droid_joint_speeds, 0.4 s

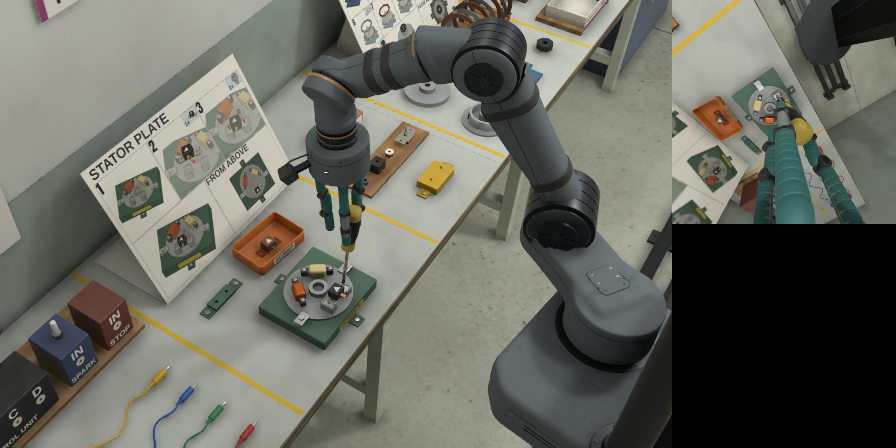R joints 24 -50 23 98 -20 74 76, 510 87 211, -7 -2 -100, -94 -32 7, 38. Torso joints 770. Base. Camera -126 826 1274, 45 -51 -73, -74 -67 1

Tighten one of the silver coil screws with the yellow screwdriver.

[0.02, -0.16, -0.04, 0.07, -0.13, -0.09, -1.82, 0.83, 0.000, 0.000, 0.000, 0.000]
